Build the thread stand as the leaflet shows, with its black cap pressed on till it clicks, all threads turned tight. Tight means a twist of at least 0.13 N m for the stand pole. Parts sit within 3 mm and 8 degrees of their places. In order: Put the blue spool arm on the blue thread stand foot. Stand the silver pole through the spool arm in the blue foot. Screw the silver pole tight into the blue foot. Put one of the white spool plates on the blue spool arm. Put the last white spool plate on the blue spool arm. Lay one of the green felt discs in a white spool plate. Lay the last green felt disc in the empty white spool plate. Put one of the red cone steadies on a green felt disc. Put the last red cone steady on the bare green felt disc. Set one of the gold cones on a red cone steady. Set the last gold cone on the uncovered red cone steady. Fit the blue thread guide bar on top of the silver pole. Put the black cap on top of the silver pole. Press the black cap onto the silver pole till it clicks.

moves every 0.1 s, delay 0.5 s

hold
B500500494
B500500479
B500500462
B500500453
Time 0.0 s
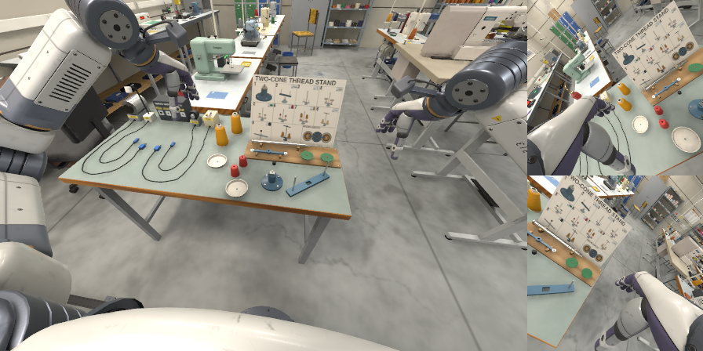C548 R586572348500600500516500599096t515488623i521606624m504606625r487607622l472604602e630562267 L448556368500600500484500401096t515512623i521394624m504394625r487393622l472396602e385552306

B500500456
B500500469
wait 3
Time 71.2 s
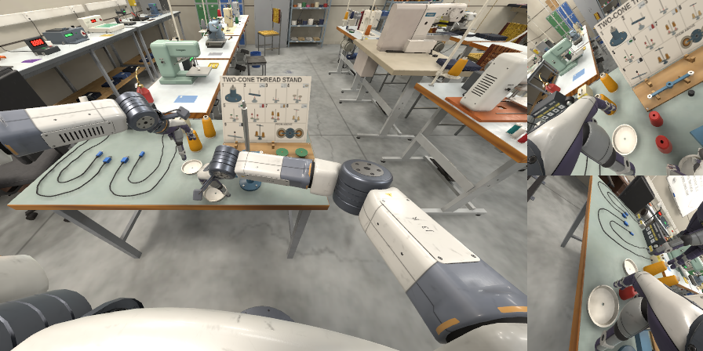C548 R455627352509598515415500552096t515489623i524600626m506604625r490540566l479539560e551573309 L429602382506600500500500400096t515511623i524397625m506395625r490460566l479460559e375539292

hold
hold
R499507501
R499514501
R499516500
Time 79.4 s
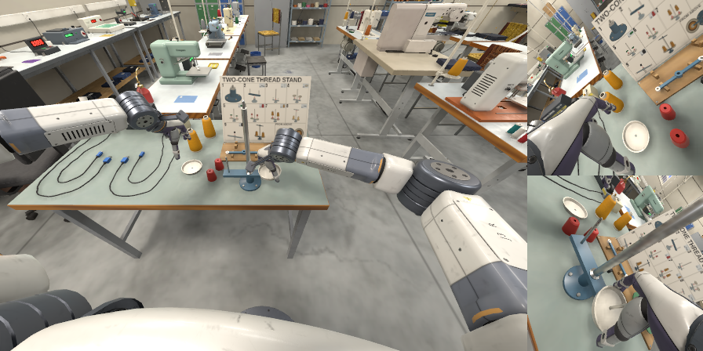C548 R507619366515598509451500587092t514493624i524600626m506600625r490543557l478541552e587569305 L425603383500600500499500400096t515511623i524397625m506395625r490460566l479460559e375539293

R504470505500502500500t500508501i500497500m500494500r500499504l501499503 L495542510
R517484519499507502500t500515501i500491500m500488500r500499503 L495541509
R530505533498512504500m500488500 L497534507
R538515540497514505500t500505500i500495498m500495500 L498523505501500500500
R538515540498514505500t500502500i500500499m500496500 L499513503
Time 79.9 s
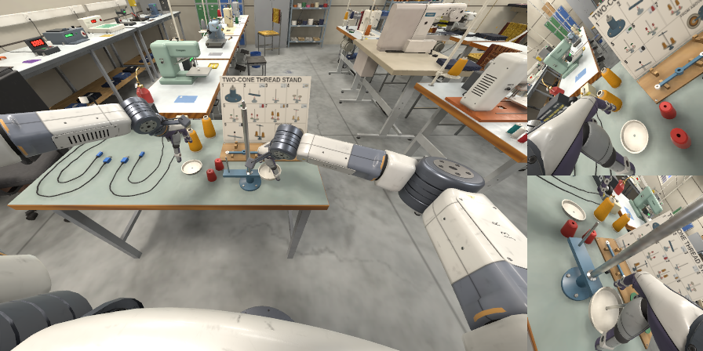C548 R507615366515598509451500587096t515490623i523601626m506604625r490541563l478540557e587568305 L425609384500600500499500400096t515511623i524397625m506395625r490460566l479460559e376540294

R538514541499514504500i500497500m500497500 L499506501
R537515540499514504500t500506500i501500500m500498500
R537515541500515505500t499500500i500498500m500499500
R537515540500515505500t500504500i500498500m500497500
R532512533500512504500t500497500i500498500m500499500
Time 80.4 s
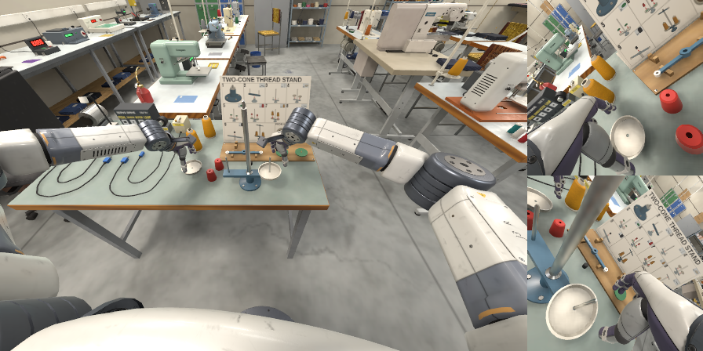C548 R521613382510599503469500595073t515504625i523591625m506592625r490540566l479539559e588566304 L423626388500600500498500400096t515511623i524397625m506395625r490460566l479460559e379546299

R525509526500510503500t500498500
R517506517501507502500
R510504511501504501500
R506502505
R502501502500501500500
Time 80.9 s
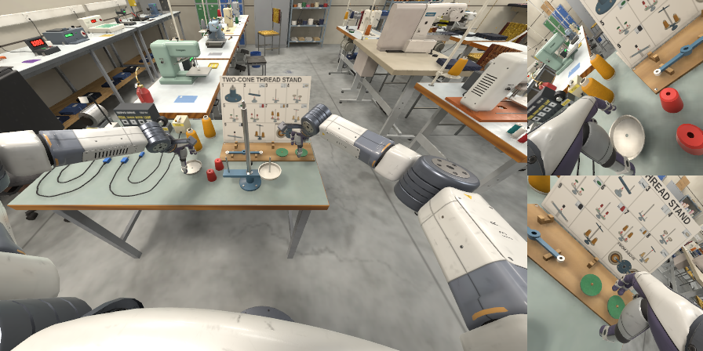C548 R540620402502600499494501600066t515508625i524589626m506588625r490540566l479539559e583568306 L423627388500600500499500400096t515511623i524397625m506395625r490460566l479460559e379546300

R500500501
hold
hold
hold
L500507500
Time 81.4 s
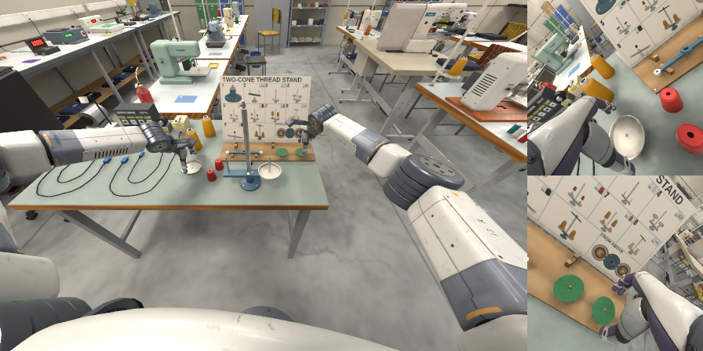C548 R546622407500600500501500600068t515505625i524589626m506588625r490540566l479539559e580568307 L423627388500600500499500400096t515511623i524397625m506395625r490460566l479460559e379546300

L500514499
L500517499
L500515500t500491501i500504500m500505500
L500511500i500504500
L500506500t500493501i500502500m500505500
L500503500t500499500i500496499m500505500
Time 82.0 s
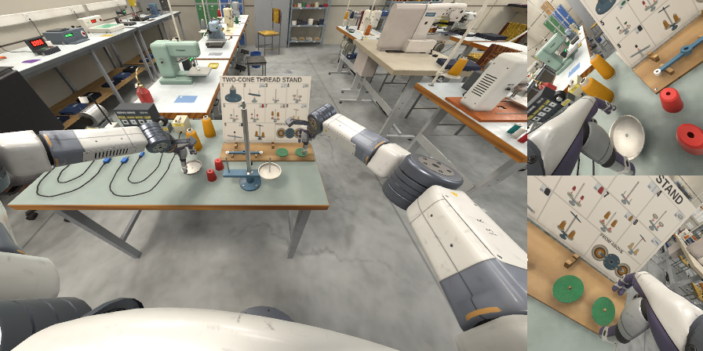C548 R546622407500600500501500600068t515505625i524588626m506588625r490540566l479539559e579568307 L423628388500600500498500400096t515511623i524397625m506395625r490460566l479460559e380547300

Li500493498m500505500
Lm500505500
Lm500505500
Lm500505500
Lt500495501i500501500m500501500
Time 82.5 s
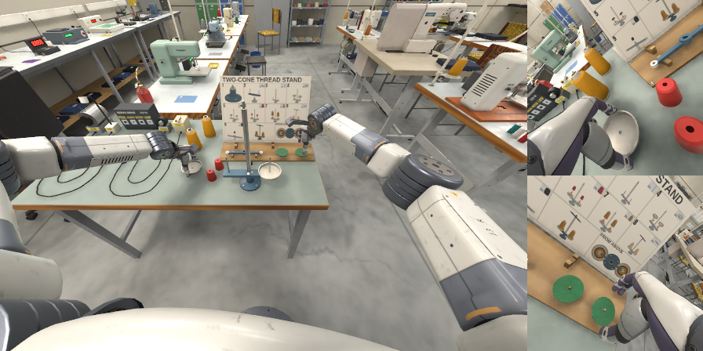C548 R546622407500600500501500600068t515505625i524589626m506588625r490540566l479539559e579568307 L423634388500600500499500400087t515504624i523403627m506401625r490460566l479460559e380549301

Lt500489501i500504501m500502500r500500498l500500499
Lt501483501i500506502m500505500r500500497l500500497
Lt500485501i500503501m500508500r500500497
Lt500486501i500504501m500509500r500500497l501500498
Lm500510500r500500497l501499498
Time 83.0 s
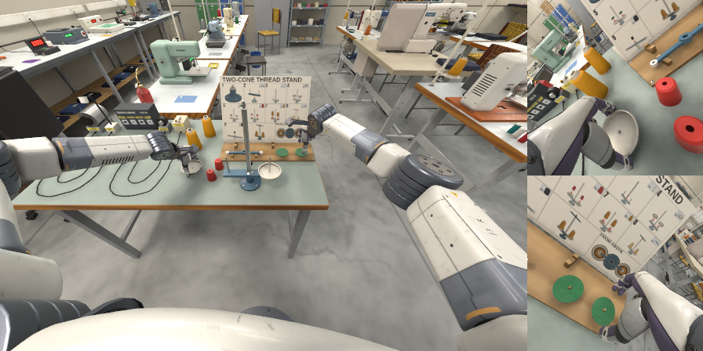C548 R546622407500600500501500600068t515505625i524589626m506588625r490540566l479539559e579568307 L423634388500600500499500400088t515504624i523396625m506406625r490460566l479460559e380550301

Lr500500497l501499498
Lr500500497l500500498
Lr500500497l500500498
hold
L500499500r500499498l500499498
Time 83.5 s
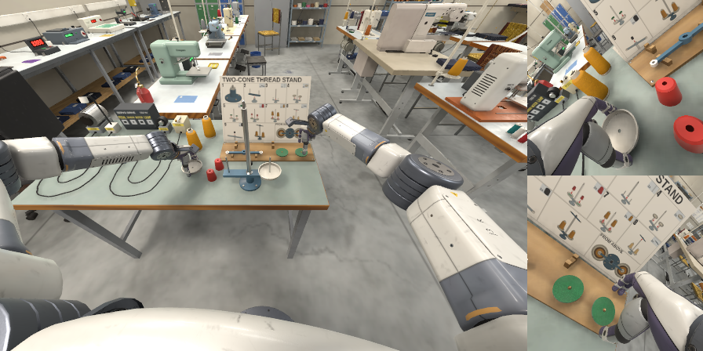C548 R546622407500600500501500600068t515505625i524588626m506588625r490540566l479539559e579568307 L423634388500600500499500400081t515499625i523401626m506405625r490460562l479460556e380550301

L500493500
L502485499e499490498
L509476496r499499499l500499499
L518469492
L527465488
L534463485t499486501r500498499
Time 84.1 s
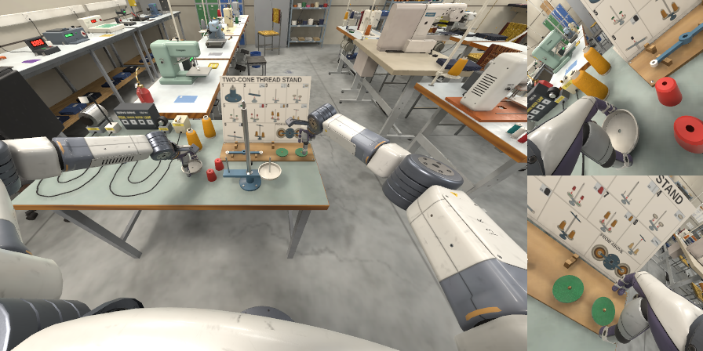C548 R546622407500600500501500600068t515505625i524588626m506588625r490540566l479539559e579568307 L423634388500600500498500400081t515499625i523401626m506405625r490459558l479459552e380549301

L536462484
L536461484e506483504
L536461484e508482506
L537462484e511481508
L540468483e514482511
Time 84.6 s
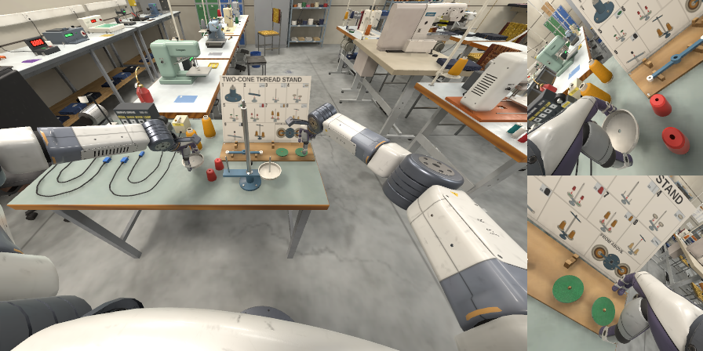C548 R546622407500600500501500600068t515505625i524588626m506588625r490540566l479539559e579568307 L431619384500600501499501400081t515499625i523401626m506405625r490458557l478458551e379543300

L542476482e518484514
L538490484e518490515
L532503486e517496515
L522508490e512498511
L513506494
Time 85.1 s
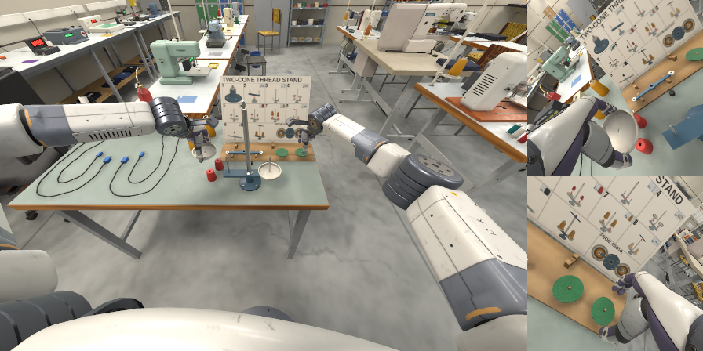C548 R546622407500600500501500600068t515505625i524588626m506588625r490540566l479539559e579568307 L451599375500600501499501400081t515499625i523401626m506405625r490457556l478458551e384534303

L506503497
hold
hold
L500500500
hold
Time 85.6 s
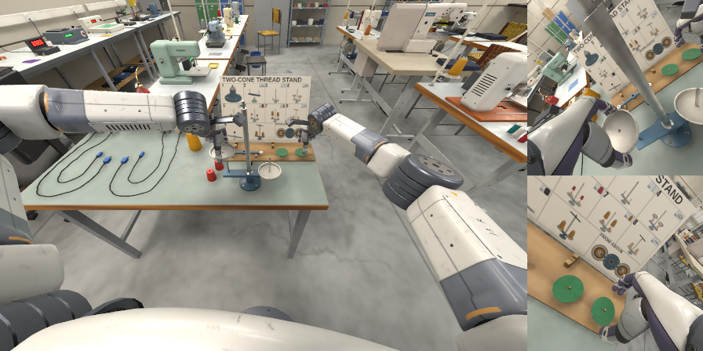C548 R546622407500600500501500600068t515505625i524589626m506588625r490540566l479539559e579568307 L466597368500600500499500400081t515499625i523401626m506405625r490457556l478458551e391531309

hold
L500501499
L501502498
L500502498
L500503499
L500505500
L500506500
L500505500
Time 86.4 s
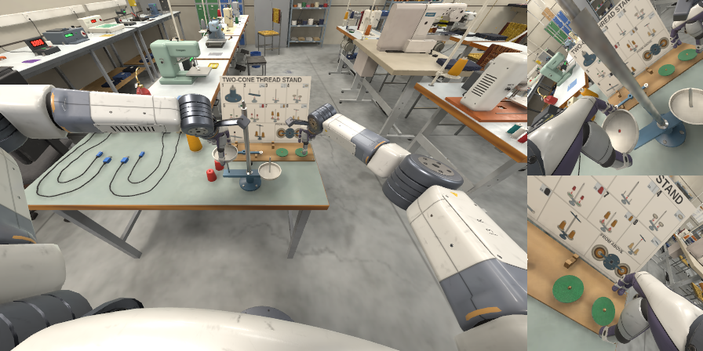C548 R546622407500600500501500600068t515505625i524589626m506588625r490540566l479539559e579568307 L468598367500600500499500400081t515499625i523401626m506405625r490457556l478458551e392531310

hold
hold
L500500500
Lt501487501
hold
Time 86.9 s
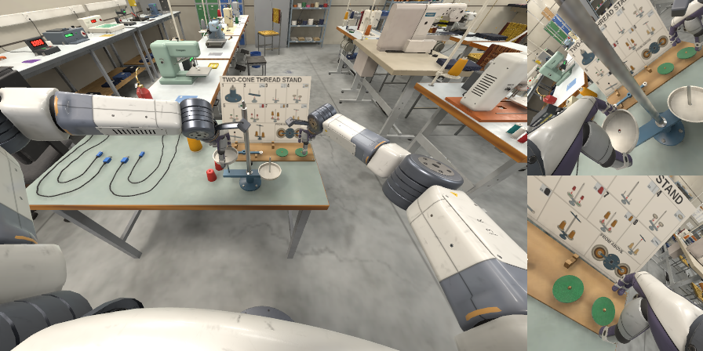C548 R546622407500600500501500600068t515505625i524589626m506588625r490540566l479539559e579568307 L468600367500600500499500400081t515499625i523401626m506405625r490457556l478458551e392532310

L500501500
L500509500
L500519500
L500528500
L500531500e504512506
L500530500e505511506
L500526500t500490500i500503500m500507500e504510505
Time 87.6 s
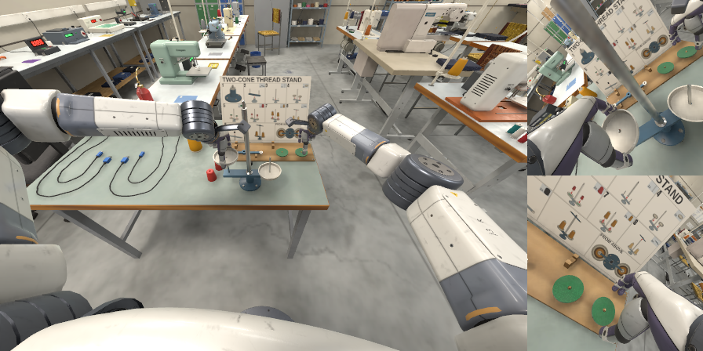C548 R546622407500600500501500600068t515505625i524588626m506588625r490540566l479539559e579568307 L468601367500600500499500400081t515500625i523401626m506405625r490457556l478458551e392533310

L500518500t500497500i500501500m500502500
L500509500t500501500i500499500m500499500
L501503500t500503501i500497500m500497500
Lt500505501m500495500
L500500500t500507499i500497499m500492500r500502504l501502503
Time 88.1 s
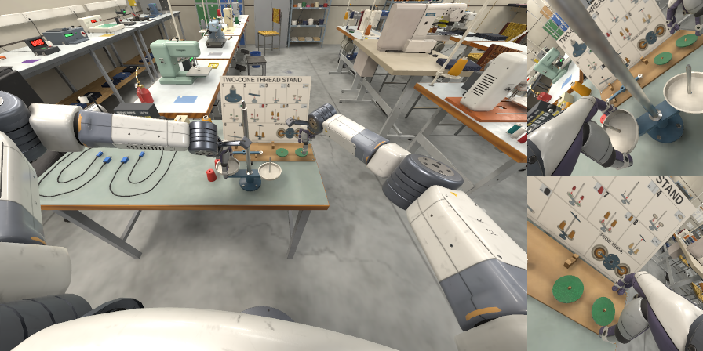C548 R546622407500600500501500600068t515505625i524589626m506588625r490540566l479539559e579568307 L468615367500600500499500400081t515500625i523401626m506405625r490457556l478458551e394539313

Li500496499m500494500r500501503l500501503
R500501500 L500499500i500495498m500497500r500502506l501502505
R500507500 L500493500r500500504l500501503
R501514500 L500486500t500501500i501500500r500500504
R500519499 L500475500t500501500r500500502l500500502
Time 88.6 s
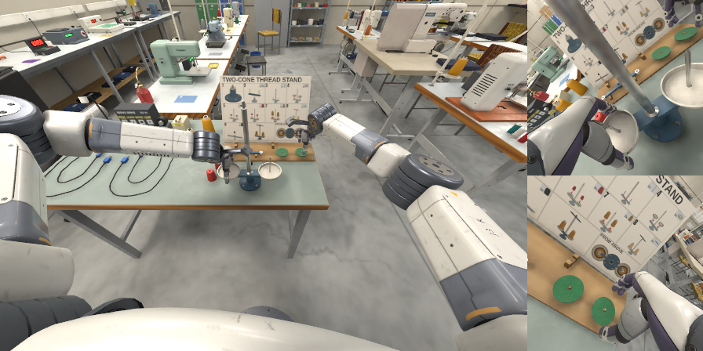C548 R546622407500600500501500600068t515505625i524589626m506588625r490540566l479539559e579568307 L468619367500600500498500400088t515504625i523400626m506402625r490457556l478458551e395540314

R500519500501500500500t500504500i500496500m500495500 L497468502t500492501i500508501m500506500r500501503l501501503
R500514500 L484475514t500488501i500514501m500512500e491489490
R500508500t500504500i500496500m500495500 L470487527t500488500i500512500m500512500e487495488
Rt500504500i500496500m500495500 L467494537t500501500i500498500m500500499e492500493
R499501500t500504500i500496500m500495500 L471495543500501500500t500495500i500501500m500502500r500500499l500499500e499500499
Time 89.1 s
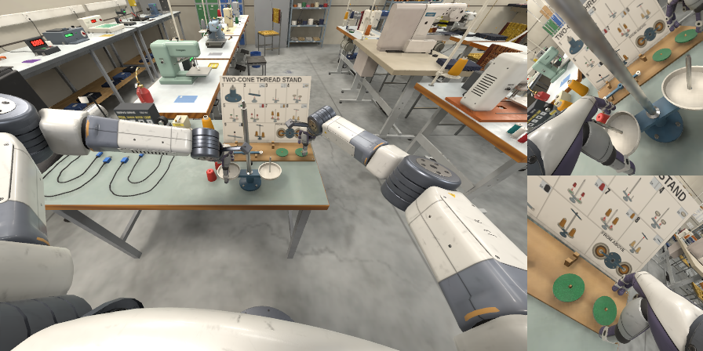C548 R546626407500600500501500600068t515505625i524589626m506588625r490540566l479539559e578570307 L468615367500600500499500400096t515510624i524396625m506396625r490459563l478460556e394538312

Rt500504500i500495500m500495500 L483494547500501500500t500498500i500501500m500501500r500500501
Rt500499500i500495500m500499500 L494494548t500492500i500505500m500505500r500500499
Ri500495500 L504495542t500491500i500505500m500505500r500500497l500500497
Rt500504500i500499500m500498500 L510496533t500490500i499505500m500505500l501500497
Rt500510499i500498499m500495499r500501498l500500498 L510497521500499500500t500502499i500499499m500501500r500500502l500501501
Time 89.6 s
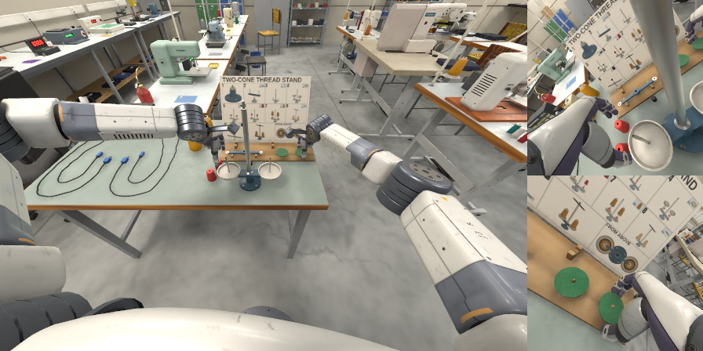C548 R546631407500600500502500600058t515510625i524583626m506582625r490540566l479539559e578572307 L459606376500600500499500400076t515498625i524408626m506407625r490460566l479461559e390536309

Rt500513499i499495499m500494499r500500497l501500497 L507497512t500507499i500498499r500500502l500500502
Rt500511499r500500497 L503499505i500498500r500500502l500500502
Rt501511499i499492500m500493499r500500497l501501497 L502500502r500500501l500500501
Rr500500497
Rt501512499r500500497l500500498
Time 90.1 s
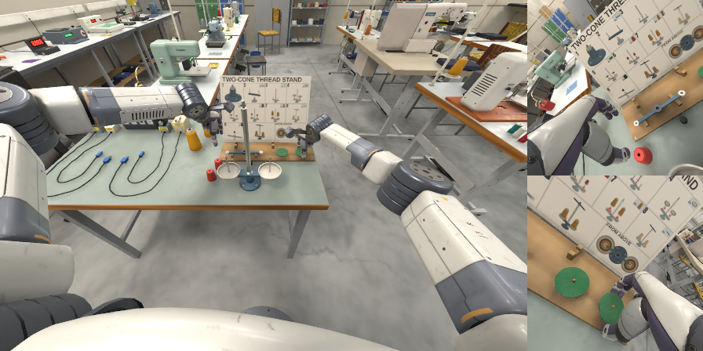C548 R546631407500600500502500600053t515511625i524579626m506579626r490540566l479539559e578572307 L457603400500600499498499400059t515487625i523413626m506412625r490460563l479461557e400536317

Rr500500497l500500498 L500500500
hold
Rr500501497l500501498
hold
R500499500
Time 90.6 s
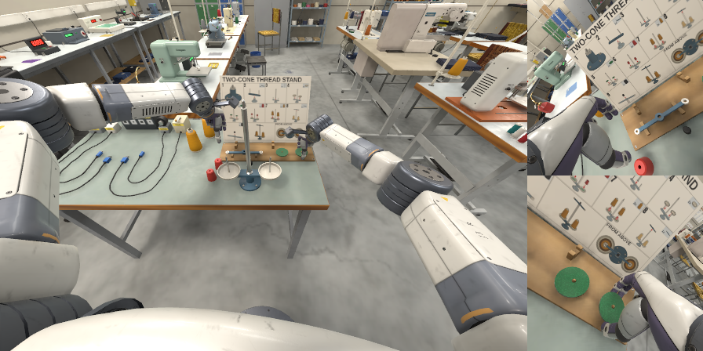C548 R546631407500600500502500600050t515513624i524578626m506578625r490540561l479540555e578572307 L458602402500600499498499400069t515495624i523411626m506411625r490460566l478461559e402537318

R500493500r499501499l500501499
R499485499
R493476492e511495498
R486472483i500494499r500502499e516494497
R477470474
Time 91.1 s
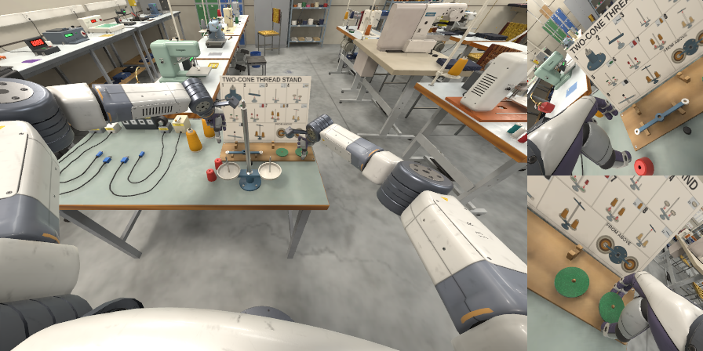C548 R546631407500600500502500600050t515513625i524578626m506578626r490541557l479541552e578572307 L458602402500600500498500400069t515495624i523411626m506411625r490460566l478461559e402537318

R471469468
R468469465
R467469464
R468470464
R467471464
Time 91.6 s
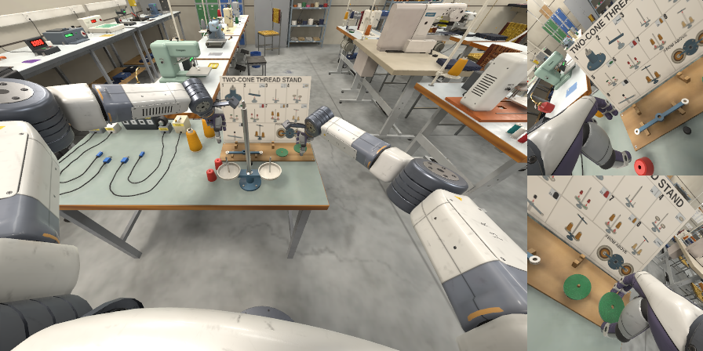C548 R540619401500600501502499600050t515513625i524578626m506577626r490543556l478542551e584569305 L458603402500600499498499400069t515495624i523411626m506411625r490460566l478461559e402537318

R466473464
R465476464499500500500
R468487468
R475499475e488503504
R484506483
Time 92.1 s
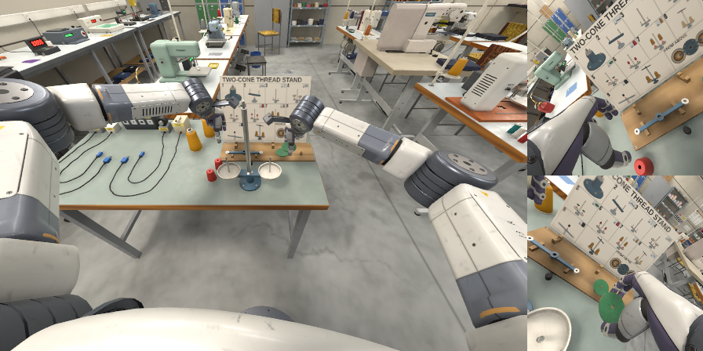C548 R523603382500600501502499600050t515513625i524578625m506577626r490543556l478542551e588563305 L458603402500600499498499400069t515495624i523411626m506411625r490460566l478461559e402537318

R491506491
R496505496
R497502498
hold
hold
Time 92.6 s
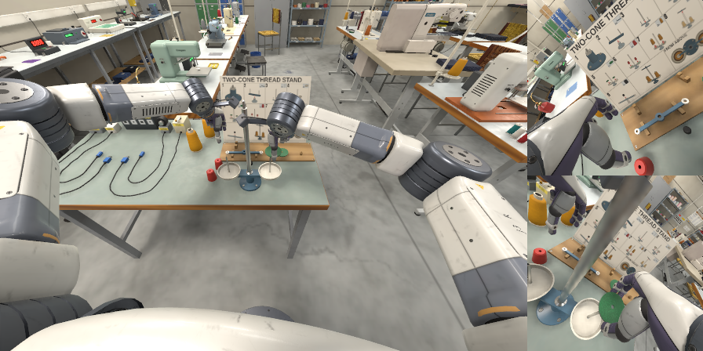C548 R509598368500600501502499600050t515513625i524578625m506577626r490543556l478542551e584561307 L458603402500600500498500400069t515495624i523411626m506411625r490460566l478461559e402537318

hold
R500501500498500501500
R500501500497500501500
R500501500496500502500
R500502500497500502500
R500505500498500501500
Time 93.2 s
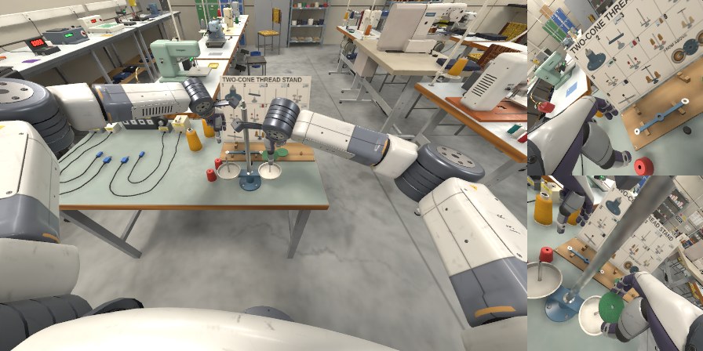C548 R507599366500600500502500600050t515513625i524578625m506577626r490543556l478542551e583562307 L458602402500600500498500400069t515495624i523411626m506411625r490460566l478461559e402537318

R500506500
R500505500
hold
R500501500
hold
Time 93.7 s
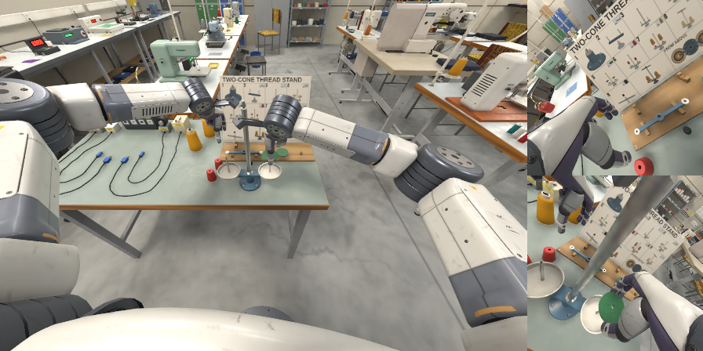C548 R507600366498600496502504600050t515513625i524578625m506577626r490543556l478542551e583562307 L458602402500600500498500400069t515495624i523411626m506411625r490460566l478461559e402537318

hold
R500511500
R500522500i499492499m500498499
R500529501t501511498i499493499m500495499
R500529502t500507499i500495500m500495500
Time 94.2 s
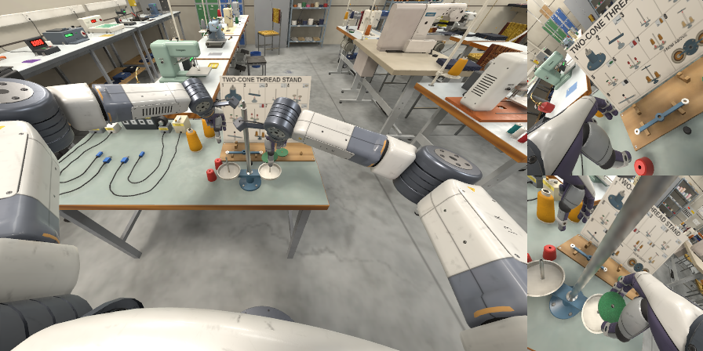C548 R507602366497600495502505600048t515513625i524579625m506574625r490543556l478542551e583563307 L458602402500600500498500400069t515495624i523411626m506411625r490460566l478461559e402537318

R500523500t499499500i500501500m500500501r500499502l500500501
R500513500t499487502i500511501m500511501r500499504l500499503
R500506500t499480502i500517501m500517501r500496507l501498507
Rr500498507
Rt500491500r500499505
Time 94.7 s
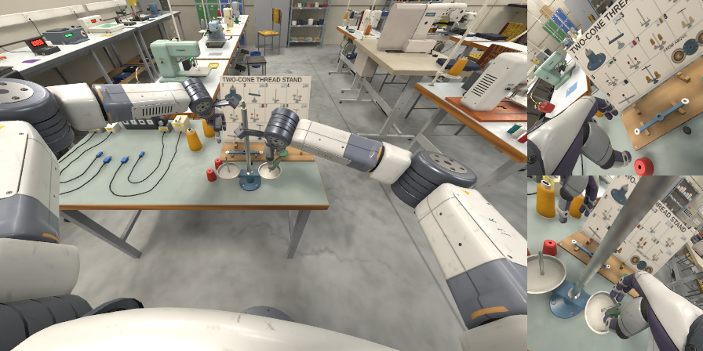C548 R507609367497600495502505600031t516525623i523571624m506571624r490543556l478542551e583567307 L458602402500600500498500400069t515495624i523411626m506411625r490460566l478461559e402537318

Ri500504500m500506500r500500502l500500502
Rt500492499i501504500m501506500r500500502
Rt500498500m501505500
R501499501 L501499500
R500493501t500501500 L509494502500499500500e507495503
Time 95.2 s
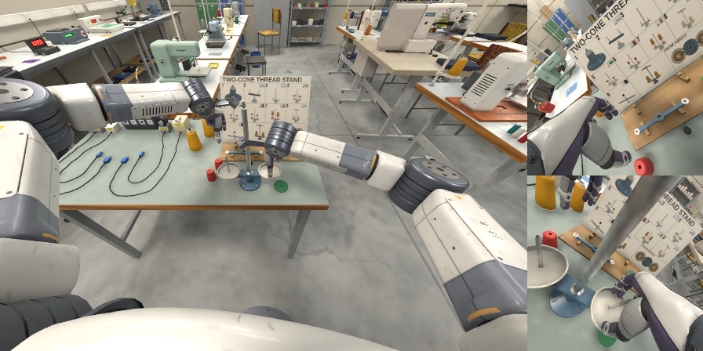C548 R507616367497600495502505600054t515513625i523583626m506582625r490540564l479539558e583570306 L458602402500600500498500400069t515495624i523411626m506411625r490460566l478461559e402537318

R501486500 L520487504e516490507
R503476498500499500500t500503500i500499500m499498500 L534479506500498500500
R509472495500498500500t500507500i499496500m499495500r500500498l501500499 L543474507500497500500
R523479486501495500500t500499500i500499500m500498500r500501500l501500500e526495491 L548472508500497500500
R538493476501491500500t500497500i500501500r500500501 L549474507500497500500
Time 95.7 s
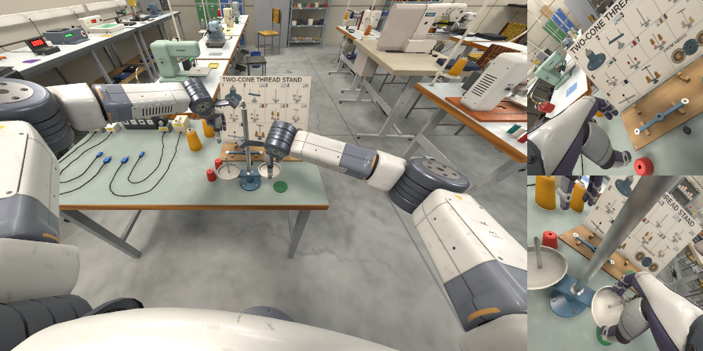C548 R507616367497600495502505600065t515506625i524586626m507587625r490540566l478540559e583570306 L458602402500600500498500400069t515495624i523411626m506411625r490460566l478461559e402537318

R545498469501489499500m500501500r500500501 L552480505500496501500e548490512
R545497467501489499500t500499500 L555487504501494500500e551493510
R542497465501489500500 L555497502501492500500e555500509
R540497464501489500500 L554506501500491500500e558507507
R539497462501489500500 L554514500500491500500e560512504
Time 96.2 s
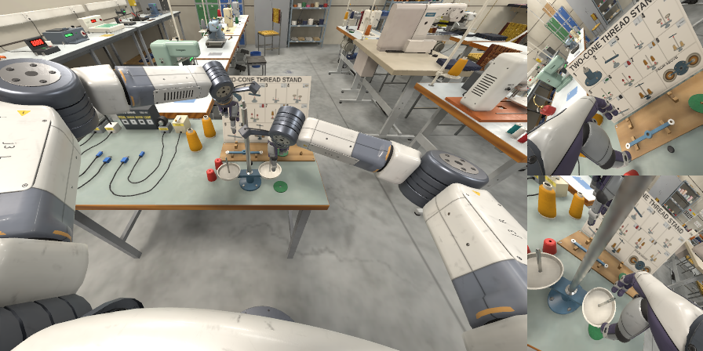C548 R511605364498600496498504600059t515511625i524585626m506585625r490540565l479540559e588565305 L476592405501600499502499400069t515495624i523411626m506411625r490460566l478461559e416531323

R537497462501489500500 L551521499500492500500
R530498466501490500500 L543531499500494500500
R523498472500493500500 L535539500501496500500
R515499481500495499500 L522548502e526542498
R508499489 L510552503e514545500
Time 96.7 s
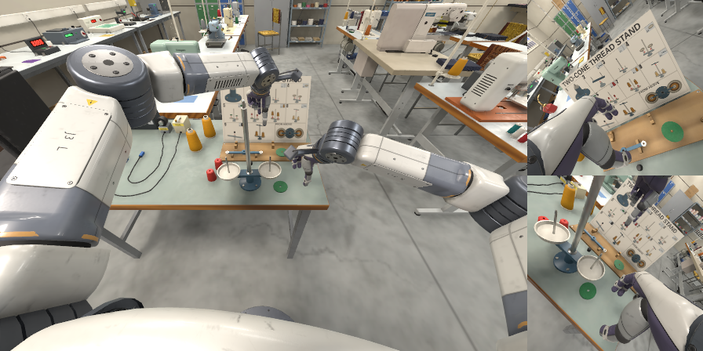C548 R536604344500600499476501597064t515507625i524586626m506586625r490540566l479540559e619565282 L507588407500600499516499401069t515495624i523411626m506411625r490460566l478461559e450531328

R504500495499498500500 L499548504e504540499
L495537504e500531499
R501500500500500500500 L494524503500499500500e499522498
L495515501e498515499
L498506501e499508499
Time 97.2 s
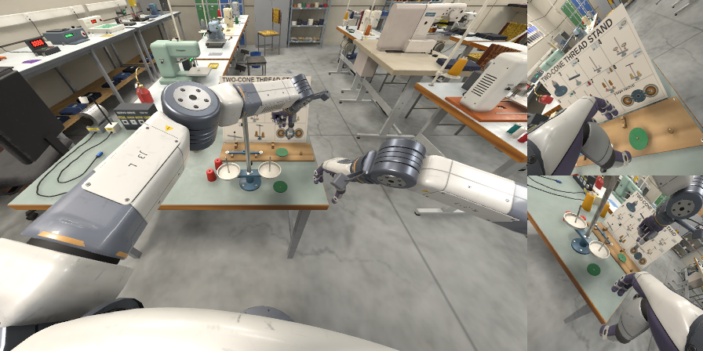C548 R549603330500600501463499593064t515507625i524586626m506586625r490540566l479540559e630563266 L525607406500600500524500403069t515495624i523411626m506411625r490460566l478461559e469550327

L498503501e498505499
hold
hold
hold
L500507499
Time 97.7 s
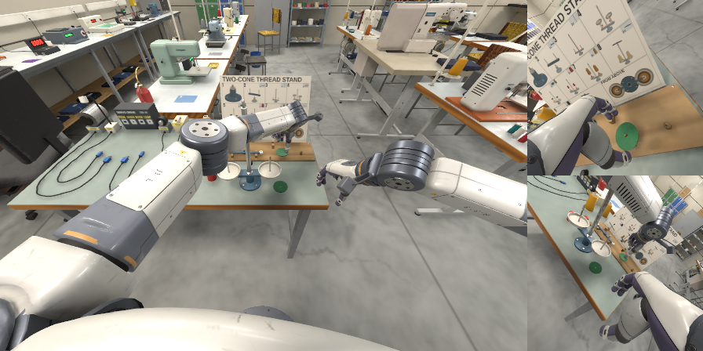C548 R549602329500600500462500593064t515507625i524586626m506586625r490540566l479540559e631562265 L523622408500600500525500403069t515495624i523411626m506411625r490460566l478461559e469561327

L500514499
L500519499
R500500500 L500518500t500493500i500504500m500505500
L500514499
L501508500i500504500m500505500
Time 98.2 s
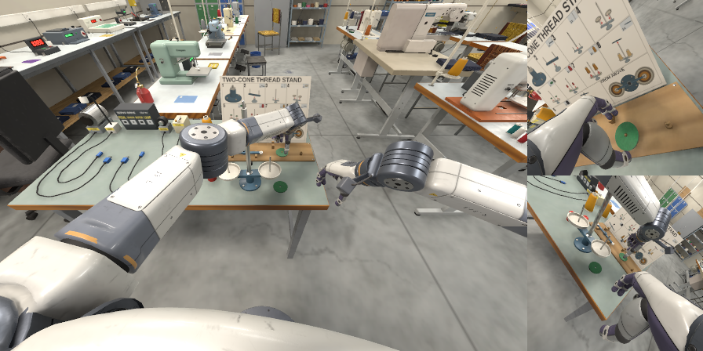C548 R549603329500600500462500593064t515507625i524586626m506586625r490540566l479540559e631563265 L523623408500600500525500403069t515495624i523411626m506411625r490460566l478461559e469562327

Lt500495500i500504500m500505500
Lt500496500i500504500m500505500
Lt500496500i500504500m500505500
L499500500t500501500i500505500m500499500
Li501500500m500501500
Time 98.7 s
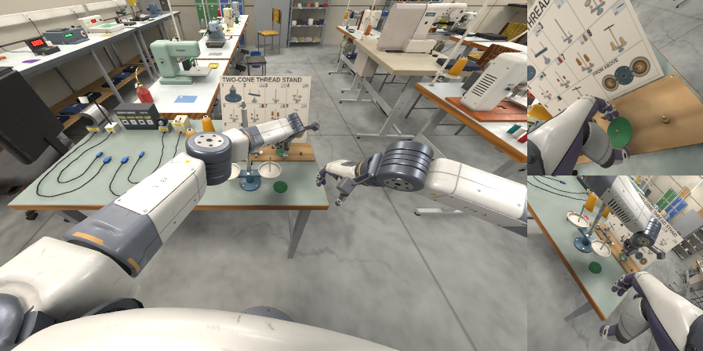C548 R549603329500600500462500593064t515507625i524586626m506586625r490540566l479540559e631563265 L523631407500600500525500403058t515489624i523415626m506416625r490460566l478461559e471566325

Lt500495500i500501500m500503500r500500499
Lt500489499i500503499m500505499r500500497l501499498
Lt500487499i499506499m500506499
L500499500t500489499r500500497l501499497
L500493500t500488499i499506500m500507499r500500497
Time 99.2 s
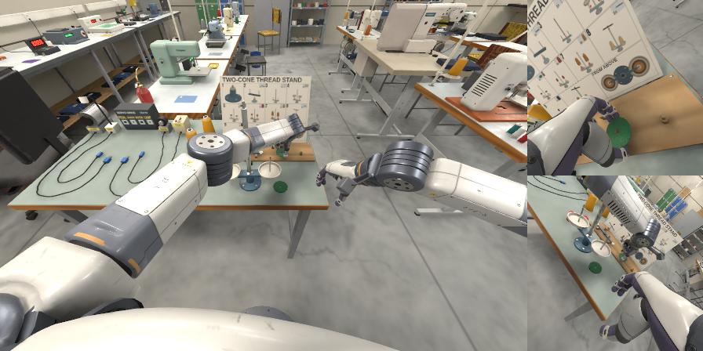C548 R549603328500600500462500593064t515507625i524586626m506586625r490540566l479540559e631563265 L523631407500600500525500403055t515488624i524419626m506418625r490460566l478461559e471566325

L500485499r500500497l500500498
L502474497r500500497l500500498
L504466493500499500500
L507459485r500499497l500499498e485475506
L508456477500498500500e483471506
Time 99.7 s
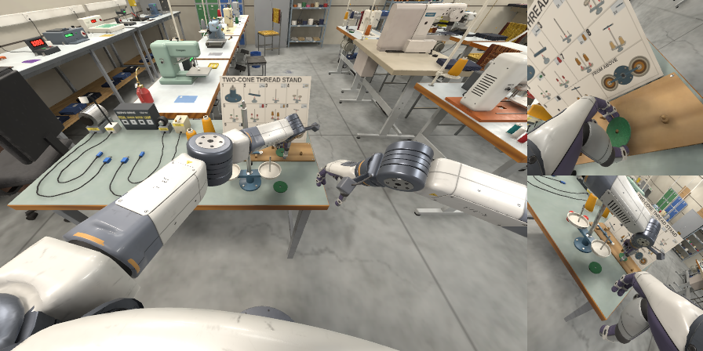C548 R549603328500600500462500593064t515507625i524586626m506586625r490540566l479540559e631563265 L523630407500600500525500403051t515486624i524420625m506419625r490460562l479460556e471566325

L499455475l500499498
L489455477500498500500r499499498l500499498
L478457482499499500500
L470459487499500500500
L463463492499501500500r500498499e459477500
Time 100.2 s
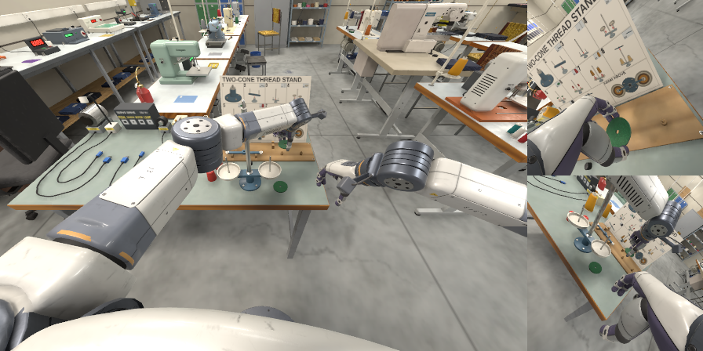C548 R549602328500600500462500593064t515507625i524586626m506586625r490540566l479540559e631562265 L525614403500600500526500403051t515486624i524420626m506420625r490459558l479459553e466558328

L459466495
L456469497499501500500
L454473499
L452478500500501500500
L450483498500501500500e455493488
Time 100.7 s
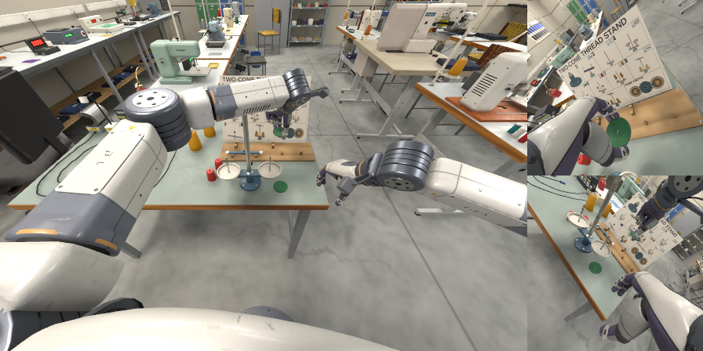C548 R549603328500600500462500593064t515507625i524586626m506586625r490540566l479540559e631563265 L514590393500600501527501404051t515486624i524420626m506420625r490458556l478458551e445543330

L450493492e455496486
L454503484499501500500e454501483
L463516475
L474527468
L484535464500500501500
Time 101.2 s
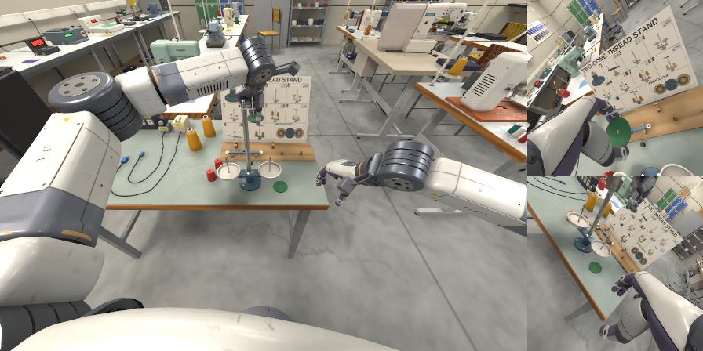C548 R549603328500600500462500593064t515507625i524586626m506586625r490540566l479540559e631563265 L489577392501600501525500403051t515486624i524420626m506420625r490457556l478458551e422537327

L490536465
L492533470
L493527477
L495519484
L497511491e496501497
